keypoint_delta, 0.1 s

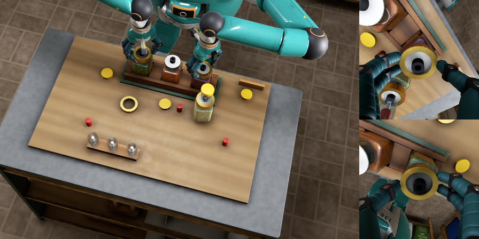R -49 1331 895, 0 100 3, -98 1 -19, 54, tips 0 -37 145, 12 34 146, -12 35 146. L 156 1330 843, 1 100 1, 83 -1 56, 55, tips 0 36 146, 12 -36 147, -12 -36 147. Base. Camera 1479, 5 90 44, 100 -6 0

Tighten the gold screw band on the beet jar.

R501500502500501516497500481t500497500i500505500m500505500 L499485499505500503494500497t500504500i500495500m500497500 B500500500
